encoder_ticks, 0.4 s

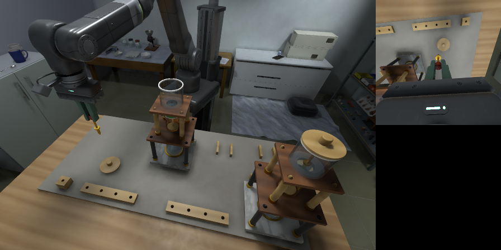R joints -10 42 58 0 79 -12, 663 44 307, 1 0 -100, 39 -92 0, 14. Torso joints 473. Base. Camera 837 521 655, -62 -41 -67, -57 82 2
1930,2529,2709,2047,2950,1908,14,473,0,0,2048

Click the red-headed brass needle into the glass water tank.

1863,2410,2780,2049,3001,1975,0,473,0,0,2048
